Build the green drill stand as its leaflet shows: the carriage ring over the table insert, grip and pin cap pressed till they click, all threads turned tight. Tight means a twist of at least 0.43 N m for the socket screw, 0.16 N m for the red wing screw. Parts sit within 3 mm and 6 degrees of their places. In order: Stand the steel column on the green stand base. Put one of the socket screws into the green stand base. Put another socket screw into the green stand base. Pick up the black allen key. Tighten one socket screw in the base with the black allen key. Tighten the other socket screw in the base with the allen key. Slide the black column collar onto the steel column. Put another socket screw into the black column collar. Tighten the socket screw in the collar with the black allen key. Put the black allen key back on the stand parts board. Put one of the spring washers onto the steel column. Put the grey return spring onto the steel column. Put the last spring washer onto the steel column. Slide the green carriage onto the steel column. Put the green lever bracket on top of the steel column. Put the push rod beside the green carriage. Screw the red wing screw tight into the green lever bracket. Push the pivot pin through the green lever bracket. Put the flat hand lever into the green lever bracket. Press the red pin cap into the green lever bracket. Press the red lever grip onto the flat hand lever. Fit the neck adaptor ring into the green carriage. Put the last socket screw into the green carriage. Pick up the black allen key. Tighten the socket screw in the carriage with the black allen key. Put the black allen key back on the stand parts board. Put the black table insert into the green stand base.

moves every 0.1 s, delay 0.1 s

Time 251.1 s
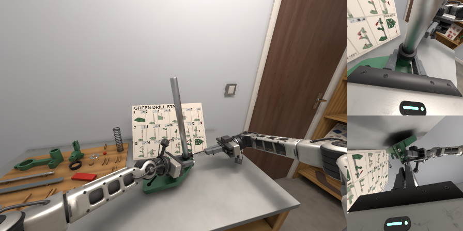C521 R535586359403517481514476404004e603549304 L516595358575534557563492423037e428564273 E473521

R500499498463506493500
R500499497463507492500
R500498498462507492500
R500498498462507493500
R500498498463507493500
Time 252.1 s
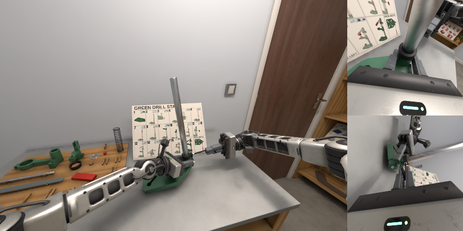C521 R535584358403517481480403514004e604547303 L516594358575533557563492423037e428564273 E473521

hold
hold
R500500499
hold
R503499500503500500500
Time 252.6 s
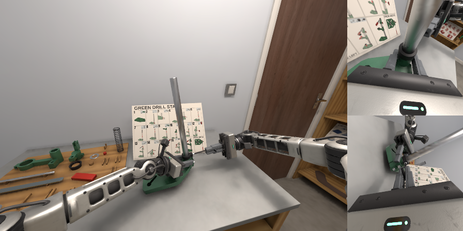C521 R535584358403517481479404521004e604547303 L516595358575534557563492423037e428564273 E473521

R505499500507499501500
R505500500519496504500
R502501500531494506500e499499501
R500502500537494507500
R500501500538493508500
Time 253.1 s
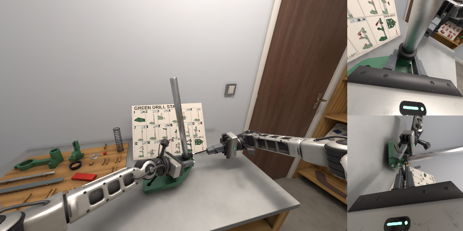C521 R537584358403517481487403479004e604547303 L516595358575533557563492423037e428564273 E473521

R500501500538493507500
R500501501538494507500
R500501501538494507500
R500501501538493507500
R500501501538493507500
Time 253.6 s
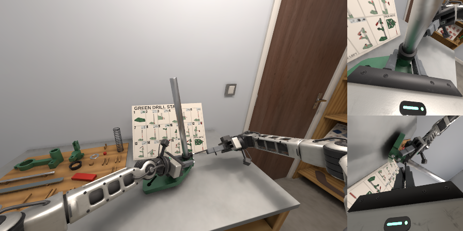C521 R537585359403517481503434425004e603548303 L516595358575534558563492423037e428564273 E473521

R500501502537493508500
R500500502537493508500
R499500501538494507500
R499499501538494507500
R500499501538493507500e499499501
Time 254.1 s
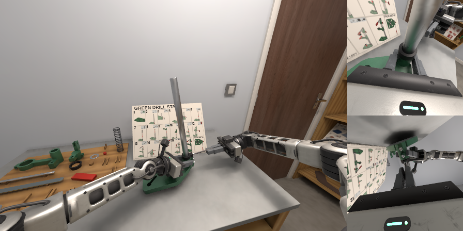C521 R537586360403517481519500402004e602550304 L516595358575534558563492423037e428564273 E473521

R500499502538493508500
R499499502538494508500
R499499501538494507500
R499498501538493507500
R500498501538493507500
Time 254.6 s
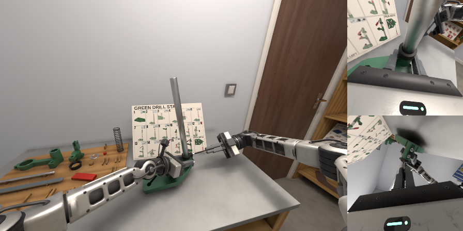C521 R536585361403517481525566429004e602551304 L516595358575533558563492423037e428564273 E473521

R499498501537493508500
R500497500537494508500
R499497500538494507500
R500498500538494507500
R499498499538493508500
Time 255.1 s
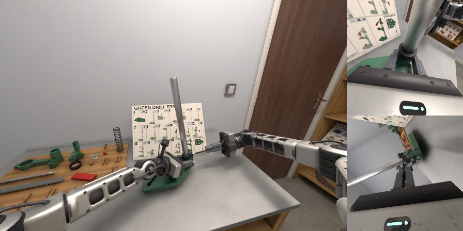C521 R536584361403517481519598492004e602552304 L516595358575534558563492423037e428564273 E473521

R499497499538493508500
R499497499538493507500e500497501
R500498498538493507500
R500497498538494508500
R500498498537494508500
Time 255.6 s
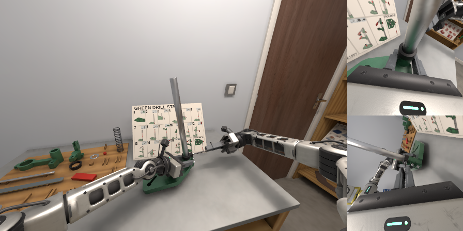C521 R536583361403517481501576565004e602552304 L516595358575534558563492423037e428564273 E473521

R501498498537493507500
R501499498538493507500
R500499498538493507500
R500499497538494507500
R500499497538494508500
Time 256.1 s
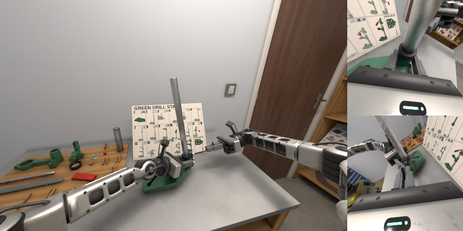C521 R536583360403517481485522596004e603552303 L516595358575534558563492423037e428564273 E473521

R501499497538493508500
R500499498538493507500
R500500498538493507500
R500501497535493507500
R497501497522496505500
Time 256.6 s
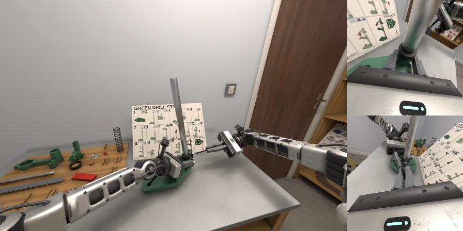C521 R536583359403517481475447581004e604553301 L516595358575534557563492423037e428564273 E473521

R495501498506499501500
R496499500492502498500
R498499501482503496500
R498499501476504496500
R498500501475505496500
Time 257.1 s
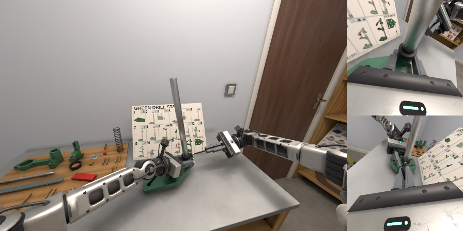C521 R535583359403517481475457587004e604553301 L516595358575533558563492423037e428564273 E473521

R499500500484503497500
hold
hold
R500499500484503497500
R500499501469505494500
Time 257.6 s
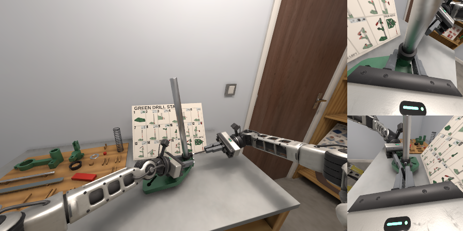C521 R535583359403517481478477595004e603553302 L516595358575534557563492423037e428564273 E473521

R500499502463506492500e498496503
R499500502463507492500
R500500501463507493500
R500501501463507493500
R500501502463507492500
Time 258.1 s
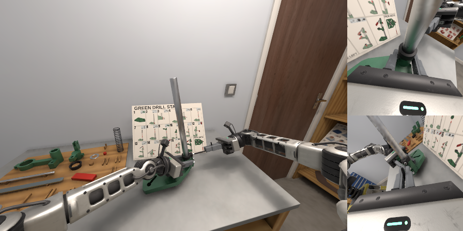C521 R535583360403517481491546588004e603552303 L516595358575534557563492423037e428564273 E473521

R500501502463506492500
R500501501462507493500
R500501500462507493500
R500501500463507493500
R500502500463506492500
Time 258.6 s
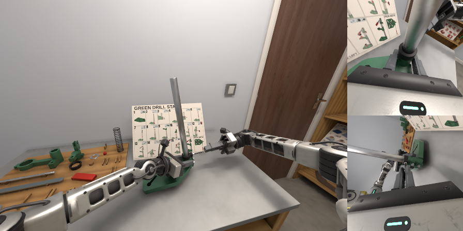C521 R535584361403517481509592538004e602552304 L516595358575534558563492423037e428564273 E473521

R500502500463506492500
R500501500463507493500
R500501499462507493500
R500502499462507492500
R501502499463506492500e499495502
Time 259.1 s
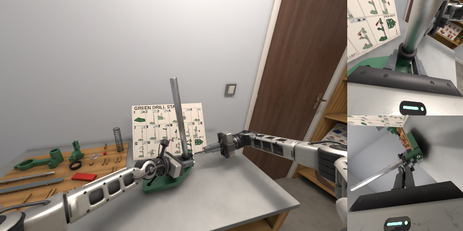C521 R535585361403517481522592468004e602552304 L516595358575534558563492423037e428564273 E473521

R501501498463506493500
R500501498463507493500
R500501498463507492500
R501501498462506492500
R501500498462506492500
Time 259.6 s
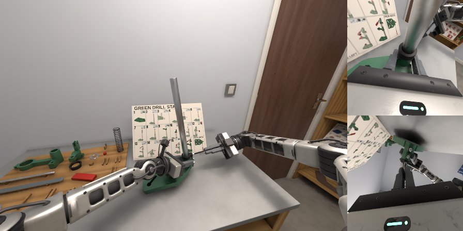C521 R535586360403517481525546415004e602550304 L516595358575534557563492423037e428564273 E473521

R500500497463507493500
R500500497463507493500
R500499497463506493500
R500499498463506492500
R500499498462507492500
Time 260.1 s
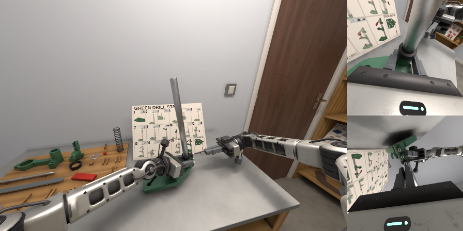C521 R535586359403517481515477404004e602550304 L516595358575534557563492423037e428564273 E473521

R500499498462507493500
R500499498463507493500
R500498498463506493500
R500498498463506492500
R500498498463507492500
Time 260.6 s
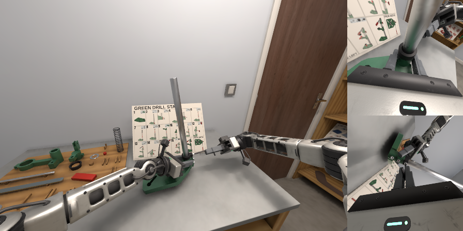C521 R535585358403517481495415447004e603548303 L516595358575534558563492423037e428564273 E473521

R500498498462507493500
R500498499462507493500
R499497500463506493500
R499497500465506493500
R500498499478504496500
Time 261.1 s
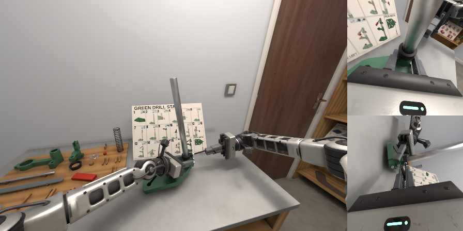C521 R535584358403517481480403514004e603548303 L516595358575533558563492423037e428564273 E473521

R500499499
R500499499499500500500
hold
hold
R503499500503499500500
R506499501508498501500
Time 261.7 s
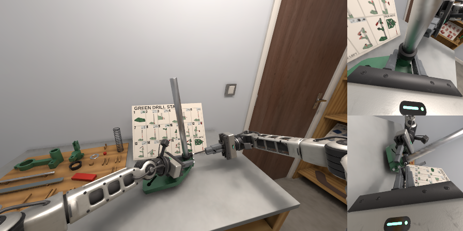C521 R535584358403517481479404521004e604547303 L516595358575533557563492423037e428564273 E473521

R505500501519497504500e500497500
R502501500531495507500
R500501500537494507500
R500502500538493507500
R500502500538493507500
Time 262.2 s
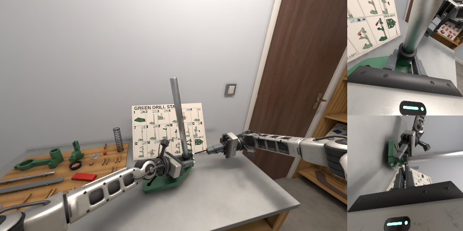C521 R537584358403517481487403479004e603547303 L516595358575534557563492423037e428564273 E473521

R500501500538493507500
R500501501537494507500
R500501501537494508500
R500501501538493508500
R500501501538493507500
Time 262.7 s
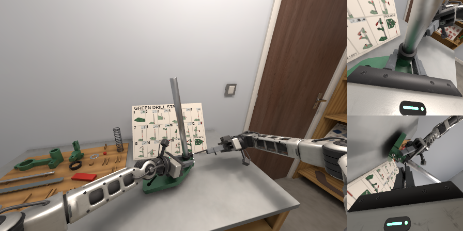C521 R537585359403517481505439421004e603549303 L516595358575534557563492423037e428564273 E473521

R499500502538494507500
R499500502538494507500
R499500501538493507500
R500499501538493508500
R500499502538494508500
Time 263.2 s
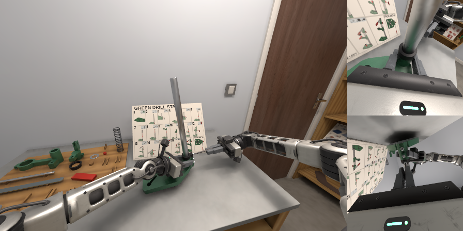C521 R536586360403517481522514403004e602551304 L516595358575534557563492423037e428564273 E473521

R500499502538494507500e499499502
R499498501538493507500
R499497501538493507500
R499498501537494507500
R499498500537494508500
